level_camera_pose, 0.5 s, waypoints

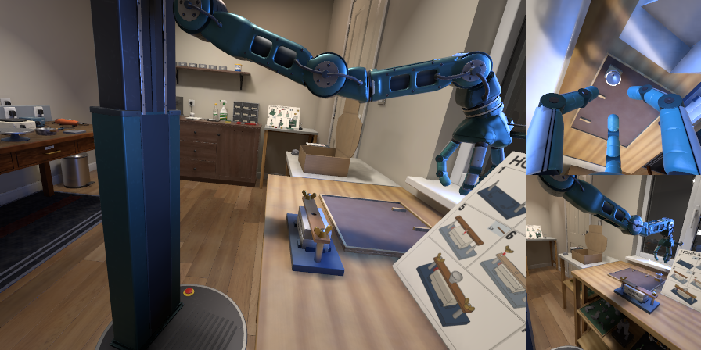R 460 137 523, 0 100 0, -100 0 5, 50, tips 0 -34 153, 29 16 153, -29 17 153. Base. Camera 309, 3 29 96, 100 -9 0
R615534381500600500400500505050t500500500i500500500m500500500 B500500500

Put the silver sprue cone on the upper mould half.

R615553381500600500400500505050
